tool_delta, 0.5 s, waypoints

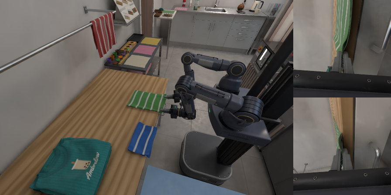R 168 822 857, -99 16 5, 15 99 -4, 3. L 123 821 704, -94 16 28, 15 99 -5, 3. Base. Camera 1650, 0 69 72, 100 0 0

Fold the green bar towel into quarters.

R500462505500500500497 L498462505500500500498 B500500500
